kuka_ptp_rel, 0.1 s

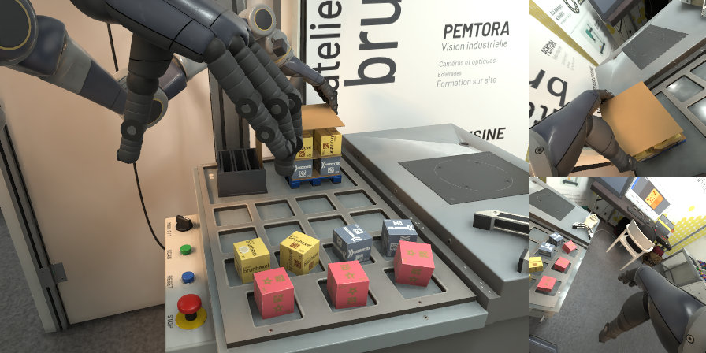R joints -83 78 47 113 -80 -100 -20, 398 -24 1040, 0 0 -100, 100 0 0, 96, tips 15 -12 123, 21 106 124, 4 106 125, -13 107 122, -28 104 102. L joints 65 60 -30 55 43 -76 -24, 512 625 857, 0 -1 -100, -97 -25 0, 96, tips 15 17 120, 21 -114 119, 4 -112 121, -12 -112 119, -28 -108 100. Torso joints 494. Base. Camera 458 -308 1157, -5 89 -44, 100 4 -2

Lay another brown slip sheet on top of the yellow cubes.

L: PTP_REL {A1 0.00, A2 -0.19, A3 -0.26, A4 -0.01, A5 -0.36, A6 0.23, A7 -0.14}
